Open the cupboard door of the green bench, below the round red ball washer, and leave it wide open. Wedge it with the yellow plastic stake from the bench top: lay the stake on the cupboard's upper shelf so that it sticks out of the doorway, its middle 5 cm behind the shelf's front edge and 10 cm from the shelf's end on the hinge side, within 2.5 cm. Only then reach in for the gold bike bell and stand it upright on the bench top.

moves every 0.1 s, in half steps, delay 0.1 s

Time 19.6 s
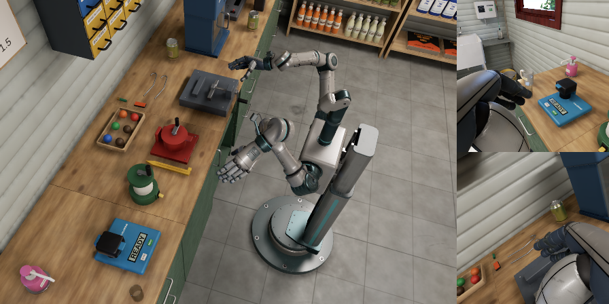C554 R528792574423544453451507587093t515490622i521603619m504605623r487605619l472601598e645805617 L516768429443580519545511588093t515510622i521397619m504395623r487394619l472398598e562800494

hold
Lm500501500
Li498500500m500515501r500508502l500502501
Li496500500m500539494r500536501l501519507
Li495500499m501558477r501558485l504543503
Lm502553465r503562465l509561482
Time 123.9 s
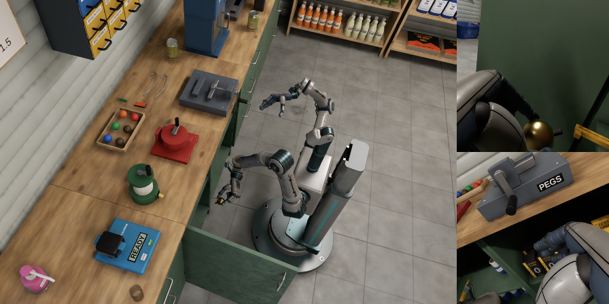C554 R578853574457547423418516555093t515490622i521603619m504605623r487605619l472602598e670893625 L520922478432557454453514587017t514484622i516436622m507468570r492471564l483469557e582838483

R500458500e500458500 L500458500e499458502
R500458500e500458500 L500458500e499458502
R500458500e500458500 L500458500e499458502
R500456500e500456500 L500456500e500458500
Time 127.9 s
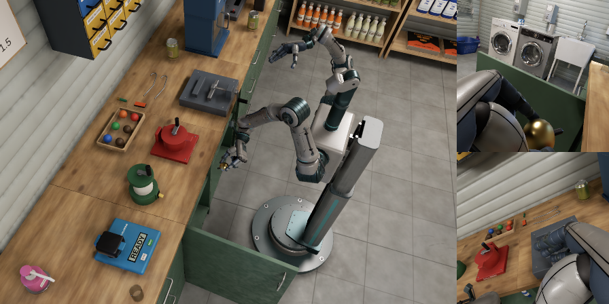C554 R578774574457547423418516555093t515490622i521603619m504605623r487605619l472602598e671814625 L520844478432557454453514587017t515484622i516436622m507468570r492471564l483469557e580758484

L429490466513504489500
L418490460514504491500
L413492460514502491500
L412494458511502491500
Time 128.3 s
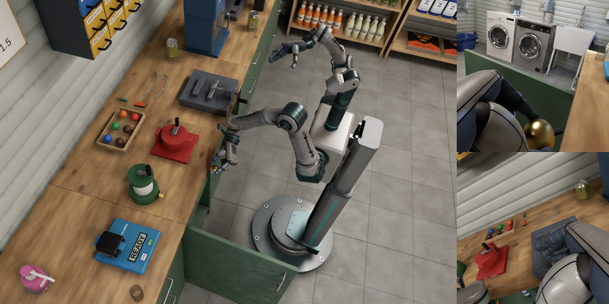C554 R578774574457547423418516555093t515490622i521603619m504605623r487605619l472602598e671814625 L506842471435565461457510590017t515484622i516436622m507468570r492471564l483469557e576757476

L413496457510502493500
L410498457509502494500
L418504460509502494500
L429508466506502495500
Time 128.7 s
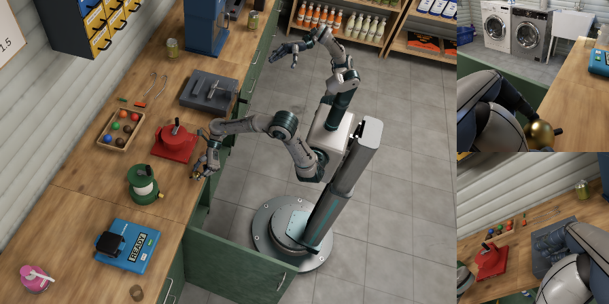C554 R578774574457547423418516555093t515490622i521603619m504605623r487605619l472602598e671814625 L487841462439572468458505590017t515484622i516436622m507468570r492471564l483469557e567761468

L444512475505502496500
L458516482504502498500
L472520487
L483522493503500500500
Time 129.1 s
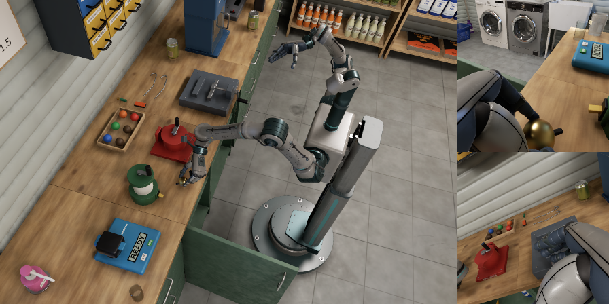C554 R578774574457547423418516555093t515490622i521603619m504605623r487605619l472602598e671814625 L475844456442576471459503591017t515484622i516436622m507468570r492471564l483469557e560766464

L492514497
hold
hold
Lt503475494
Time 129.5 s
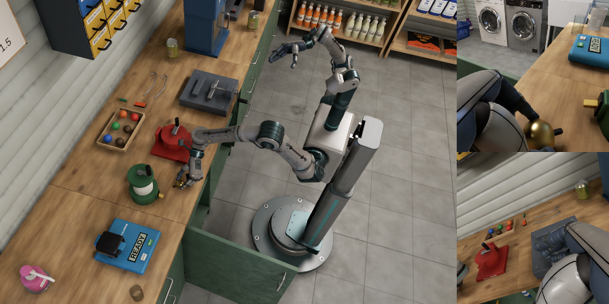C554 R578774574457547423418516555093t515490622i521603619m504605623r487605619l472602598e671814625 L472847455442577472459502591017t515484622i516436622m507468570r492471564l483469557e557768464

hold
L500502500
L500506500
L500510500
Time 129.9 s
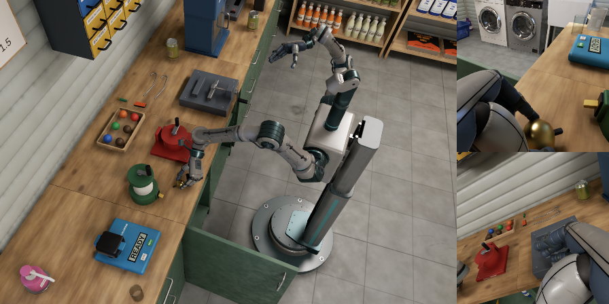C554 R578774574457547423418516555093t515490622i521603619m504605623r487605619l472602598e671814625 L472847455442576472459502591017t516484622i516436622m507468570r492471564l483469557e557768464

L500512500
L500512500
L500510500
L500510500
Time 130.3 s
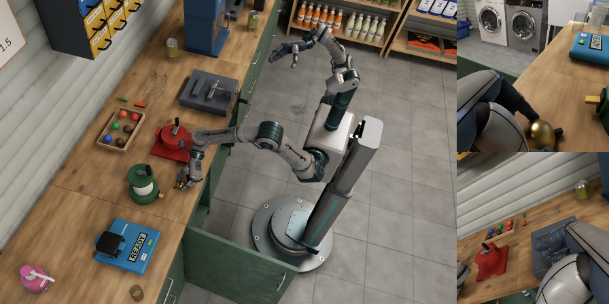C554 R578774574457547423418516555093t515490622i521603619m504605623r487605619l472602598e671814625 L472850455442576472459502591017t516484622i516436622m507468570r492471564l483469557e556769464

L500500500
hold
hold
hold
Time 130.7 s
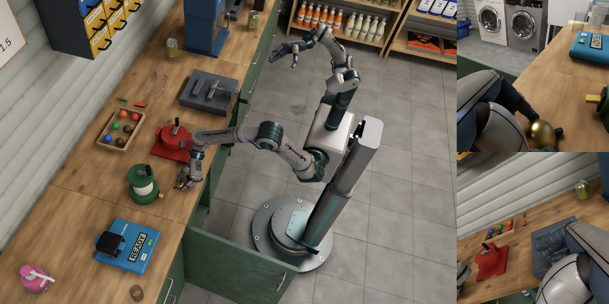C554 R578774574457547423418516555093t515490622i521603619m504605623r487605619l472602598e671814625 L472850455442576472459501591017t516484622i516436622m507468570r492471564l483469557e556769464

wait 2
Lt501481496i503518495
Lt500493499i500506499r500500499
Lt500501500i500499500r500500501
Lt500503500i499497500r499500500
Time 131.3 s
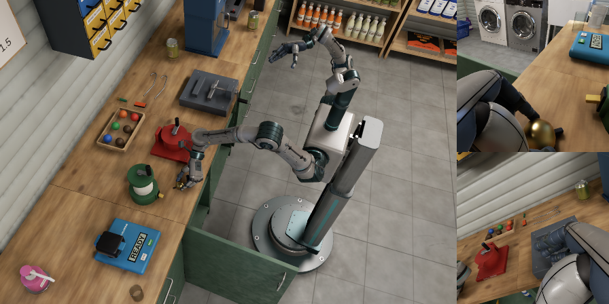C554 R578774574457547423418516555093t515490622i521603619m504605623r487605619l472602598e671814625 L472850455442576472459501591017t516484622i516436623m507468570r492471564l483469557e556769464

L500500500t500505500i500496500r500500499
Lt500515499i500477499m500500506r500499506l500500506
Lt499515499i500474498m500500508r500499507l500500505
Lt499507500i500480499m500498508r499499505l500499510
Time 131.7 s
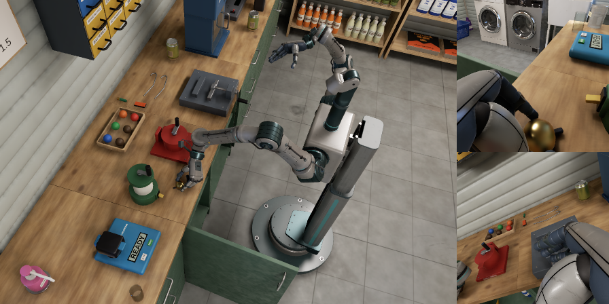C554 R578774574457547423418516555093t515490622i521603619m504605623r487605619l472602598e671814625 L472850455442576472459502591028t516491622i516429623m507468571r492471566l483469558e556769464

Lt499499500m499497509r499500503l500499506
Lm499497509r499498506l500499505
Lt500497500r500500504l500498504
Lr500499503l500499502
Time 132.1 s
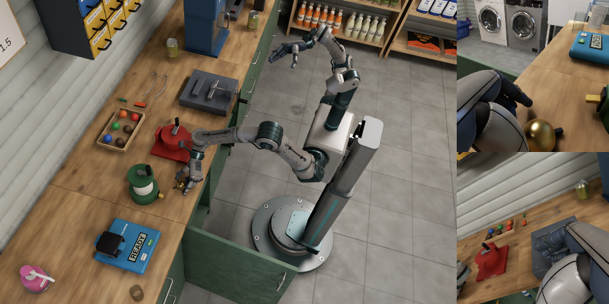C554 R578774574457547423418516555093t515490622i521603619m504605623r487605619l472602598e671814625 L472850455442576472459502591045t515497622i516409622m506465583r492470574l482469566e556769464

Lt500499500m500499502r500499502l500499502
Ll500500502
Ll500500503
L499498502l500500502
L499498504
hold
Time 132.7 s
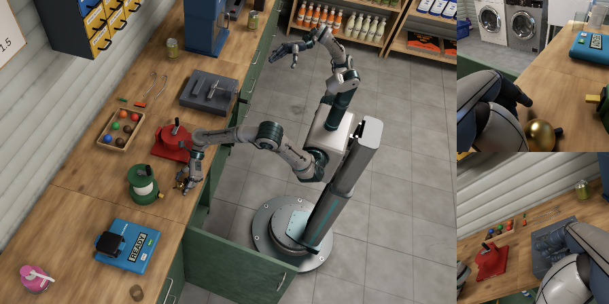C554 R578774574457547423418516555093t515490622i521603619m504605623r487605619l472602598e671814625 L472850455442576472459502591045t515496622i516409622m506464587r491468578l482468570e556769464

L500498503
L502488504
L505474504
L510462503
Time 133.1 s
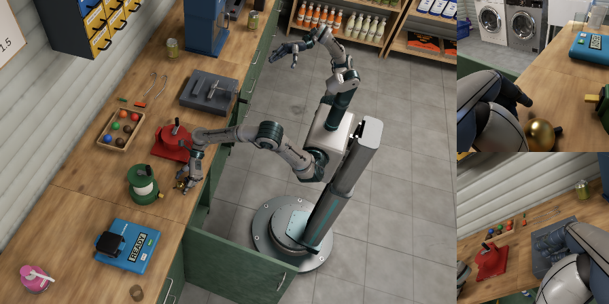C554 R578774574457547423418516555093t515490622i521603619m504605623r487605619l472602598e671814625 L472849456442576472459502591044t515496622i516409622m506464587r491468578l482468570e557769464

L513452499
L515436496498498499500
L517424493
L516420492498496499500
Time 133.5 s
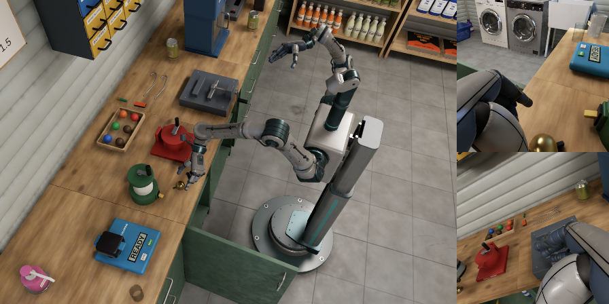C554 R578774574457547423418516555093t515490622i521603619m504605623r487605619l472602598e671814625 L475838456442576472458502591044t515496622i516409622m506464587r491468578l482468570e562764463

L515422489
L510436490
L507454493498498499500
L504476495
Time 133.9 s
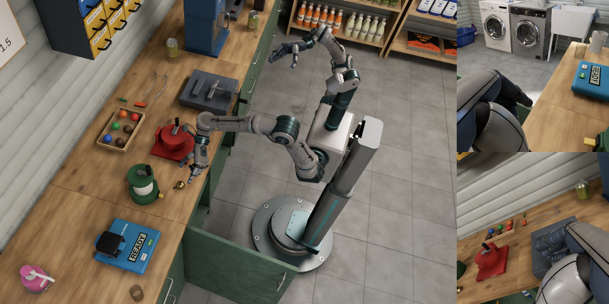C554 R578774574457547423418516555093t515490622i521603619m504605623r487605619l472602598e671814625 L478822454443576470457503590044t515496622i516409622m506464587r491468578l482468570e570759462

hold
hold
L500500500
hold
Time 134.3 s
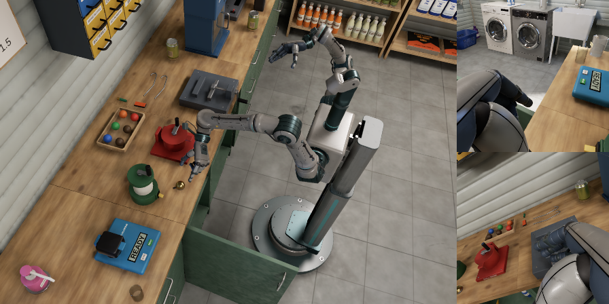C554 R578774574457547423418516555093t515490622i521603619m504605623r487605619l472602598e671814625 L479819453444577469456504590044t515496622i516409622m506464587r491468578l482468570e571758462

hold
hold
hold
hold
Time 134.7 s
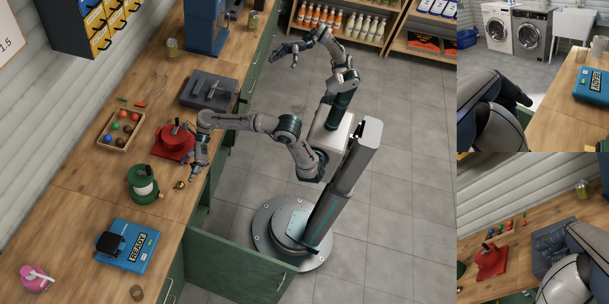C554 R578774574457547423418516555093t515490622i521603619m504605623r487605619l472602598e671814625 L479819454443577469456504590044t515496622i516409622m506464587r491468578l482468570e571758462

hold
hold
hold
hold
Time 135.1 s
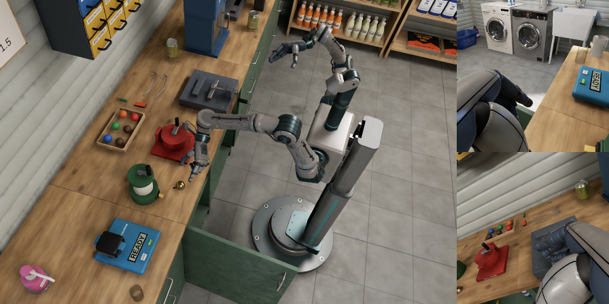C554 R578774574457547423418516555093t515490622i521603619m504605623r487605619l472602598e671814625 L479819453443577469456504590044t515496622i516409622m506464587r491468578l482468570e571758462

done
